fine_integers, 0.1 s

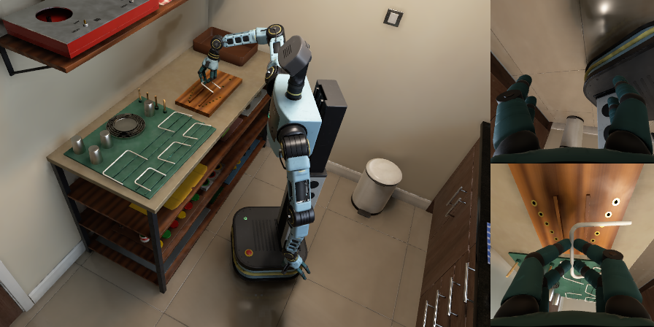R 398 -527 977, 27 18 -95, -83 54 -14, 0, tips 19 -8 131, 19 9 131, -19 8 131, -19 -8 130. L -63 328 447, -31 -5 -95, 70 -68 -19, 112, tips 19 66 131, 19 -66 131, -19 -66 131, -19 66 131. Base. Camera 427 1205 2128, -12 -69 -72, -99 8 10
39788,-52701,97734,-13693,24612,330,46,1859,-767,13100,1857,899,13068,-1857,835,13062,-1857,-834,13046,-6333,32822,44707,-27716,-12147,4776,11170,1859,6609,13105,1857,-6613,13102,-1857,-6613,13102,-1857,6611,13102,0,0,0

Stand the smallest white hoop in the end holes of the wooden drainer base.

40551,-52482,98386,-14904,22273,-321,0,1859,340,12572,1857,-956,12100,-1857,-792,12215,-1857,787,12202,-6315,32832,44707,-27724,-12149,4777,11170,1859,6612,13103,1857,-6616,13100,-1857,-6616,13100,-1857,6616,13100,-2,0,0
